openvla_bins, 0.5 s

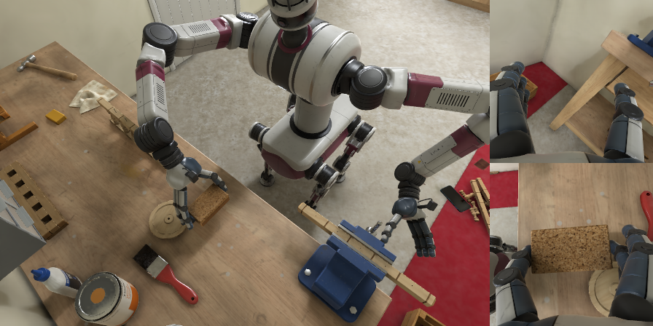R -107 111 814, 50 77 41, -67 64 -38, 104, tips 0 -63 145, 23 78 145, 0 59 147, -23 78 145. L 490 250 891, -25 90 -35, -93 -32 -17, 126, tips 0 76 145, 23 -74 147, 0 -75 147, -23 -74 147. Camera 1629, -6 -56 -83

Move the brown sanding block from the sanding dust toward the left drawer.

212 165 121 128 128 128 182 128 128 128 128 128 128 128 128 128 128 128 128 128 128 128 128 128 128 255 128 128 128 128 128 128 128 128 128 128 128 128
